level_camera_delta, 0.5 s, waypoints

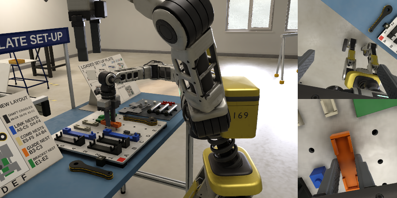R -194 486 1149, 0 100 1, 51 0 86, 26. L -143 90 649, 0 100 0, 6 0 100, 110. Base. Camera 1403, -1 31 95, 100 4 0

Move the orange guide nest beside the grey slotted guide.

R515496504499564500491 L500500500 B500500500
